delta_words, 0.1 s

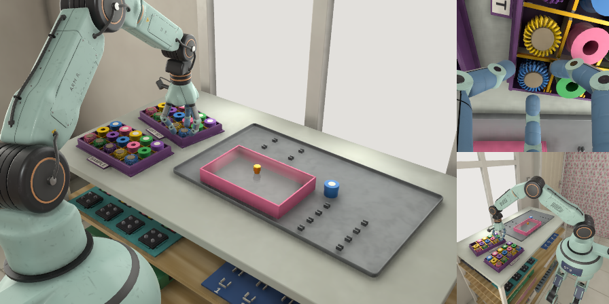R -141 693 1290, -1 100 1, 94 0 34, 45, tips 0 -30 147, 26 15 147, -27 15 147. Base. Camera 737, -1 52 86, 100 2 0

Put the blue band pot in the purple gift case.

R right 1 up 11 near 1 open 1t500500500i500500500m500500500 B500500500
